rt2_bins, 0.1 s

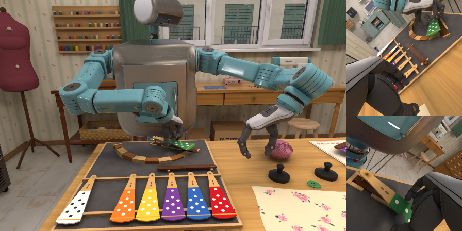R 369 73 36, 1 6 -100, -79 62 3, 17, tips 17 23 106, 17 71 108, 6 38 69. L 581 297 105, 1 0 -100, 0 100 0, 41, tips 15 -19 124, 21 -75 125, 4 -75 125. Base. Camera 1112 49 385, -95 3 -30, 3 100 -1

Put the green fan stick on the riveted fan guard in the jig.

0 128 128 124 128 128 128 217 128 128 128 128 128 128 128 128 128 128 128 128 128 128 128 144 128 128 128 128 128 128 128 128 128 128 128 128
